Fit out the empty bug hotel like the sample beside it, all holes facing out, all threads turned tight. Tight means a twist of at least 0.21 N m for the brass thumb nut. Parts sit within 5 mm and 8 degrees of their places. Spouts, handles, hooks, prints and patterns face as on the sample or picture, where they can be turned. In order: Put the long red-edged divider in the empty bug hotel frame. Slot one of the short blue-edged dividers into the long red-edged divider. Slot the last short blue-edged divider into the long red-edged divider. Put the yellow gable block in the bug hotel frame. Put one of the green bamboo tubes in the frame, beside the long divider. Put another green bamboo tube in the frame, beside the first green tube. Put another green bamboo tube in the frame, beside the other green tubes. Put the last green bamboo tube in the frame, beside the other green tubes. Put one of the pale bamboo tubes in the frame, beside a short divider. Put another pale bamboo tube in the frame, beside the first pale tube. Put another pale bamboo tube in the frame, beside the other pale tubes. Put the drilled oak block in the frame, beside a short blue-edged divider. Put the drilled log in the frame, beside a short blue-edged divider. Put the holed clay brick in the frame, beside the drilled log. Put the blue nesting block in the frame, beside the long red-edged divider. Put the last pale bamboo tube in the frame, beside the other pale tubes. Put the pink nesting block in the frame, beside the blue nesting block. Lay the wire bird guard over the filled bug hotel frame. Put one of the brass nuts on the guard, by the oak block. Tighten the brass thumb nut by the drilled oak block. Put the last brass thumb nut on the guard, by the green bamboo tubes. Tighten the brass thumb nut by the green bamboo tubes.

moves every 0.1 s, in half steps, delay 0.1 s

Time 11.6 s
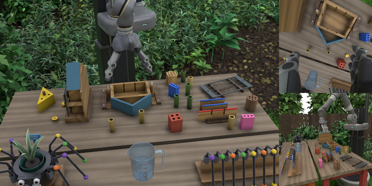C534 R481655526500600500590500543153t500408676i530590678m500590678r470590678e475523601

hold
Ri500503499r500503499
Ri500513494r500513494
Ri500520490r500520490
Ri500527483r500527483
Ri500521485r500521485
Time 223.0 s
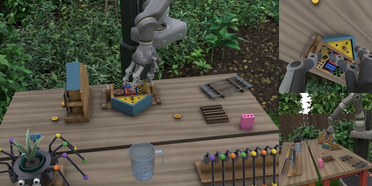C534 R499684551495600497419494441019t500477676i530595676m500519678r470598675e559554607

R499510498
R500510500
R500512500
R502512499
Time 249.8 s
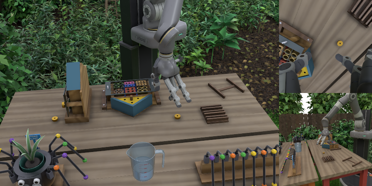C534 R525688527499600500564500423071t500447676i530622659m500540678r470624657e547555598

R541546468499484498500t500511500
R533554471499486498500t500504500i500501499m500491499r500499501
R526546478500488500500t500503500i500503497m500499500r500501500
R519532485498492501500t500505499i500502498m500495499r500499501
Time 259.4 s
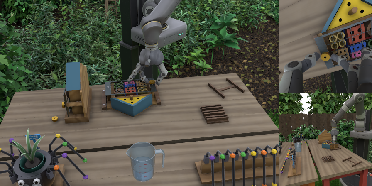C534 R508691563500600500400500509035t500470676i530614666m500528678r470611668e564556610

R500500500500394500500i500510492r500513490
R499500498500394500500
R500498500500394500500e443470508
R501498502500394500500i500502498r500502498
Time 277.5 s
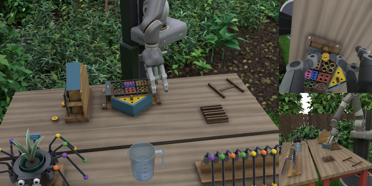C534 R508691563500600500515500401021t500476675i530597675m500521677r470597675e536542615

R499498503502608499500e551516493
R501498502502606499500
R500498500501606502500
R500498500501606502500
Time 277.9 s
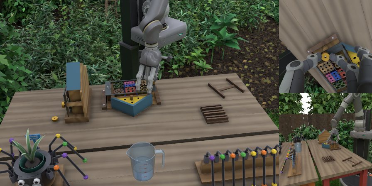C534 R508691563501600500436500423021t500477675i530595676m500521677r470595676e548546613

R501498502500606500500
R501498502500606500500
R501498502500606500500e572544489
R501498502500606500500
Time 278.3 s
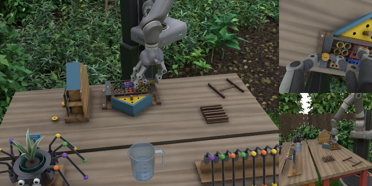C534 R508691563500600500400500495021t500477675i530595676m500521677r470595676e563554611

R501498502500606500500
R501498502500606500500
R501498502500604500500
R500498500500592500500
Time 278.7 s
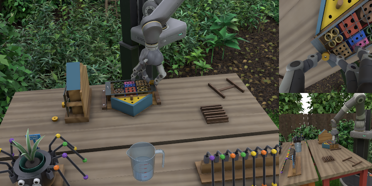C534 R508691563500600500429500570021t500477675i530595676m500521677r470595676e577567608

R500498500500574500500
R500498500499542498500
hold
hold
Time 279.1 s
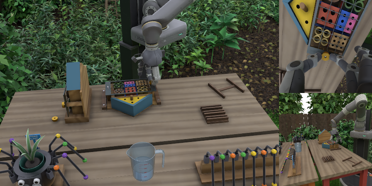C534 R508691563500600500467500594021t500477675i530595676m500521677r470595676e582573607

R503498501500500500500
hold
hold
R500500500500500500500
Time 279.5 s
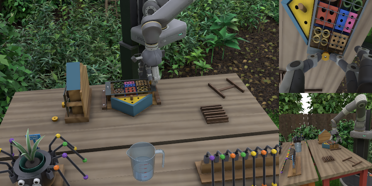C534 R508691563500600500468500595021t500477675i530595676m500521677r470595676e582574607

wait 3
Rt500511496m500482493
R502496499500494500500t500505499m500492498
R503496501500462500500t500499500m500501500
R501498502500426500500t500498500m500502500
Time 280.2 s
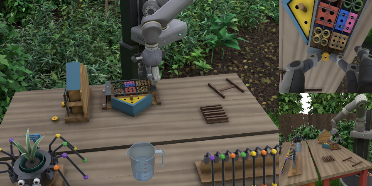C534 R508691563500600500462500593022t500477675i530595676m500522678r470595676e581571607

R498500501500406500500t500496500m500502500
R499500498500398500500t500496500m500503500
R500500500500394500500
R500498500500392500500
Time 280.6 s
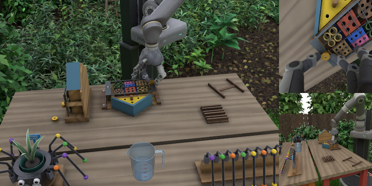C534 R508691563500600500410500543029t500473676i530595676m500525678r470595676e568558610

R500498500500394500500t500499500i500513493m500502500r500513493
R500500500500394500500t500499500i500517491r500517491
R500500500500394500500i500517490r500517490
R500498500500394500500t500499500i500515489r500515490
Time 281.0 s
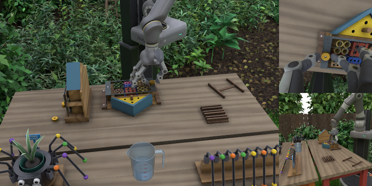C534 R508691563500600500408500462033t500471676i530608669m500527678r470608669e552548612

R500498500500394500500i500513490r500513490
R500500500502394499500
R500500500502394499500i500505496r500505496e457486504
R500500500500394500500i500502498
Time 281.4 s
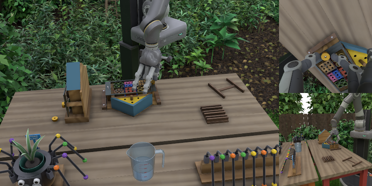C534 R508691563500600500466501406034t500471676i530623658m500527678r470623659e540543614

R501500502500394500500r500501499
R499500503500394500500i500501499
R498500501500394500500
R500500500500394500500r500503497
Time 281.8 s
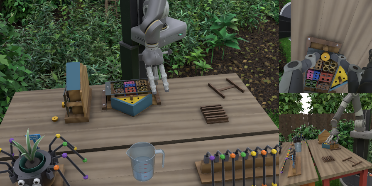C534 R508691564500600500547500412034t500471676i530624657m500527678r470622659e531541615

R500500500500394500500
R500500500502394499500
R500500500502394499500e481496500
R499500498500394500500
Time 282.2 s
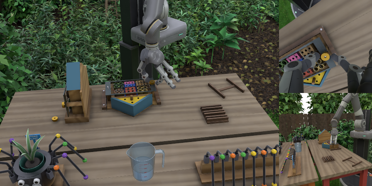C534 R508691564500600501597500476034t500471676i530624657m500527678r470622659e525540616

R500500500500394500500
R500498500500396500500
R500498500500402500500
R500500500500416500500
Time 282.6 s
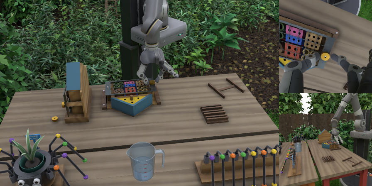C534 R508690563499600500584500554034t500471676i530624657m500527678r470622659e520539617

R500502500500450500500
R500500500
hold
hold
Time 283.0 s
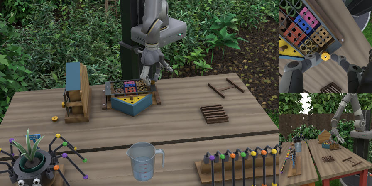C534 R508691563499600500563500578034t500471676i530624657m500527678r470622659e519539617

Rt500504500m500496500r500503497
Rm500495500
R500500500501502497500t500504500m500495500
Rt500501500m500499500r500503497
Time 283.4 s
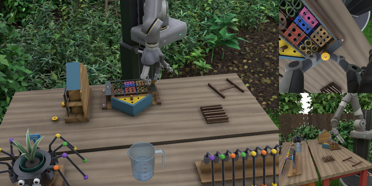C534 R508691563500600500564500577027t500474676i530624657m500523678r470622660e519539617

R498500501500502500500t500506498i500497503m500490496r500501499
R499500503500506500500t500513496i500494505m500479492r500498502
R501500502500526500500t500518493i500493506m500472488r500495504
R500500500500552500500t500518493i500492506r500493506
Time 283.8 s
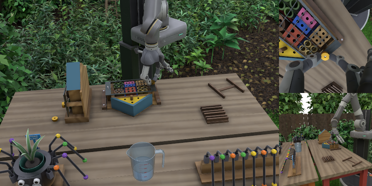C534 R508691564500600500571500571022t500475675i530619661m500520677r470618663e519539617

R500500500500578500500t500519493i500492506m500474489r500492506
R498500501500596500500i500492506r500494504e524502496
R498500501500604500500i500492505
R500500500502608499500t500517494i500492505m500473489r500496503
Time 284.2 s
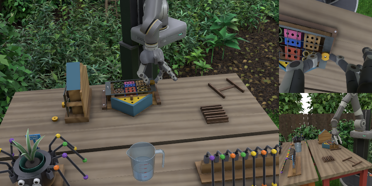C534 R508691564500600500600500509021t500477675i530610668m500521677r470609669e523539616

R500500500502608499500i500492505r500495503
R500500500501606502500i500492505r500496502
R501500502501606502500i500492504m500473488r500499501
R500500500500606500500r500497501
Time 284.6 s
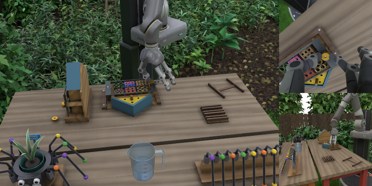C534 R508691564501600500573500432021t500477675i530600674m500521677r470605672e529540615

R498500501500608500500t500516494i500496502m500474489e536508496
R498500501500608500500i500497501r500498501
R501500502503606501500r500496502
R499500503502606499500
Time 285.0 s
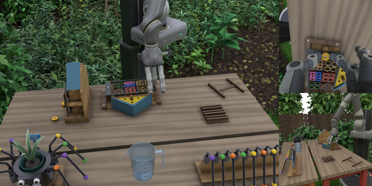C534 R508691563501600500498500400021t500477675i530595676m500521677r470602673e537542614

R499500503500606500500
R499500503501606502500t500515495m500475490r500497501e553518494
R501500502503606501500
R501500502500606500500m500476490r500497501
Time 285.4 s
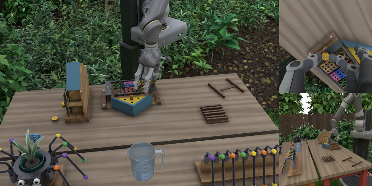C534 R508691563501600500425501434021t500477675i530595676m500521677r470597675e547546613

R501500502500606500500t500514494e567532492
R501500502502606499500t500514495m500477491
R501500502503606501500t500513495m500478491
R501500502501608502500
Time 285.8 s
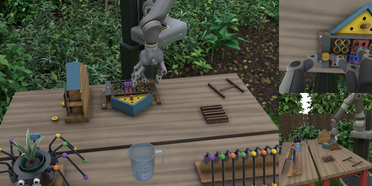C534 R508691564501600500401501511021t500477675i530595676m500521677r470595676e562554610

R500500500500608500500
R501500502500602500500m500479491
R500500500500584500500
R500500500500562500500
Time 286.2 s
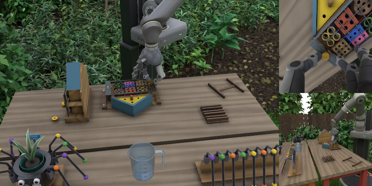C534 R508691564500600500436500577021t500477675i530595676m500521677r470595676e576566608

R500500500502532499500
hold
R500498500500500500500
hold
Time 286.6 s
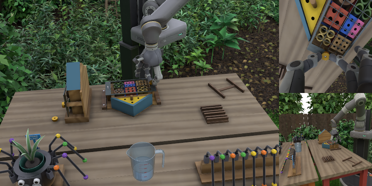C534 R508691564501600500448500585021t500477675i530595676m500521677r470595676e578568607

Rt500510496m500483494
R501500502500502500500t500503499m500494498
R501500502501498502500t500499500m500501500
R500498500501478502500t500498500m500502500
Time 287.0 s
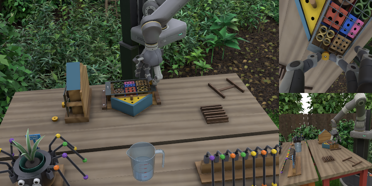C534 R508691564500600500447500585023t500475675i530595676m500522678r470595676e578568608

R500500500500454500500t500497500m500503500
R498500501499426498500t500497500m500503500
R498500501500404500500t500497500
R500500500500396500500i500505497m500502500r500505497
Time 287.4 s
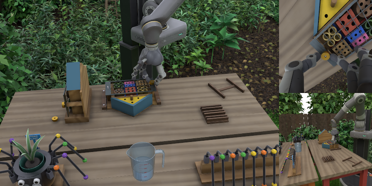C534 R508691564500600500411500546030t500472676i530595676m500525678r470595676e569559609

R502500499500394500500i500517491r500516491
R500498500500394500500t500499500i500520488m500502500r500517491
R498498501502396499500i500516490r500516490
R500500500502396499500i500512491r500514490e441468508
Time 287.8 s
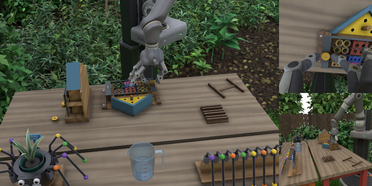C534 R508691564500600501406500466033t500471676i530614665m500527678r470613666e554549612

R500500500499398498500i500509494r500511491
R500498500499418498500i500507495r500507494
R500498500500442500500i500504497
R500500500500470500500r500502498
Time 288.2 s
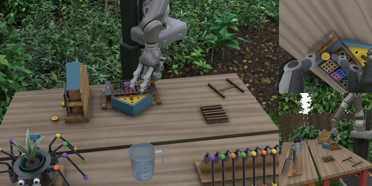C534 R508691564500600500445501416034t500471676i530624658m500528678r470624658e543544614

Ri500501499
hold
hold
R502502499496502505500t500504500m500496500
